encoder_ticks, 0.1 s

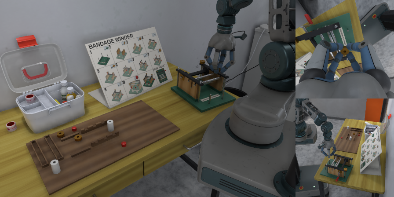R joints 99 -58 11 119 0 50 -130, 280 -378 173, 0 1 -100, 1 100 1, 22, tips 0 -20 157, 21 0 157, 0 21 157, -21 0 157. Torso joints 581. Base. Camera 32 637 624, 44 -73 -52, -86 -52 0
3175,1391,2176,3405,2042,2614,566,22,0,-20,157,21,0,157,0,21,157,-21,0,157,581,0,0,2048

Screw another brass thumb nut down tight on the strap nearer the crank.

3200,1443,2221,3335,2044,2635,413,6,0,-16,155,15,1,154,0,13,154,-15,1,154,581,0,0,2048
